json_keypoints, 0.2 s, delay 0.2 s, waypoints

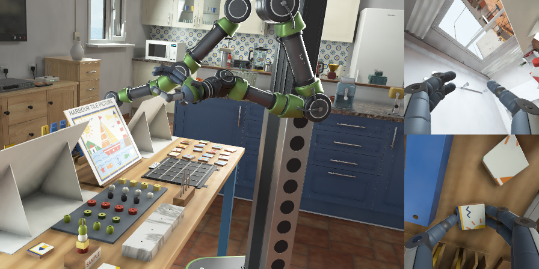R 668 -376 17, -1 0 -100, -100 5 1, 48, tips 0 -33 146, 12 31 147, -12 32 147. L 463 273 430, 97 4 22, 12 76 -64, 54, tips 0 36 146, 12 -35 146, -12 -35 146. Base. Camera 578 1463 588, -22 -94 -26, -98 20 9
{"right": {"points": [668.8, -375.7, 137.0, 701.7, -377.3, 16.8, 634.1, -373.9, 17.3], "thumb": [0.0, -33.3, 145.7], "index": [11.5, 31.5, 146.6], "middle": [-11.5, 31.5, 146.6]}, "left": {"points": [346.1, 268.6, 402.9, 467.5, 301.0, 405.7, 458.6, 244.9, 453.5], "thumb": [0.0, 36.1, 145.6], "index": [11.5, -35.3, 146.4], "middle": [-11.5, -35.3, 146.5]}, "base": [0.0, 0.0, 0.000]}

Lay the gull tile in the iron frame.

{"right": {"points": [669.6, -375.2, 147.6, 693.2, -376.2, 27.3, 643.4, -374.0, 27.8], "thumb": [0.0, -28.0, 144.7], "index": [11.5, 28.0, 145.6], "middle": [-11.5, 28.0, 145.6]}, "left": {"points": [346.8, 268.5, 402.8, 468.3, 300.8, 405.0, 459.2, 244.5, 453.7], "thumb": [0.0, 36.6, 145.8], "index": [11.5, -35.6, 146.5], "middle": [-11.5, -35.6, 146.5]}, "base": [0.2, 0.0, 0.000]}
